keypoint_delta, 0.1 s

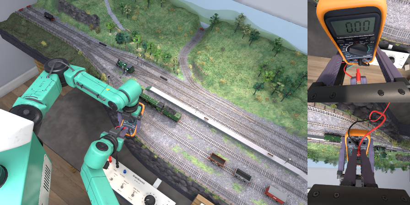R -51 787 494, 28 57 77, -94 -3 35, 8. L -31 831 538, 0 100 0, 94 0 -34, 69. Camera 936, 7 77 63, 100 -9 0

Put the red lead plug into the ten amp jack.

R472498516522507478546499484 L499499500492500504511501497
